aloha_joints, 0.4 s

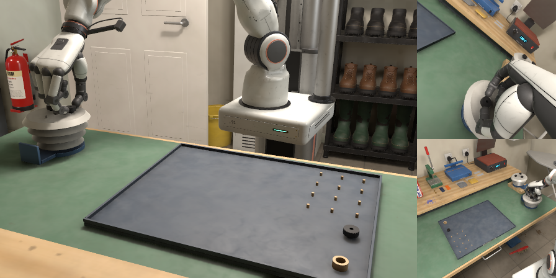R joints 38 21 97 29 49 -87, 620 -297 926, 1 0 -100, 99 16 1, 15, tips 23 40 154, 27 90 157, 9 63 99, -14 59 88, -31 58 79. Torso joints 440. Base. Camera 1359 527 1263, -81 -46 -36, -50 87 0
[0.668, 0.373, 1.688, 0.498, 0.861, -1.519, 0.11, 0.023, 0.040, 0.154, 0.027, 0.090, 0.157, 0.009, 0.063, 0.099, -0.014, 0.059, 0.088, -0.031, 0.058, 0.079, 0.440, 0.000, 0.000, 0.000]

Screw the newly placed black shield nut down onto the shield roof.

[0.668, 0.373, 1.688, 0.499, 0.860, -1.518, 0.02, 0.007, 0.049, 0.153, 0.041, 0.081, 0.157, 0.009, 0.063, 0.099, -0.014, 0.059, 0.088, -0.030, 0.058, 0.078, 0.440, 0.000, 0.000, 0.000]
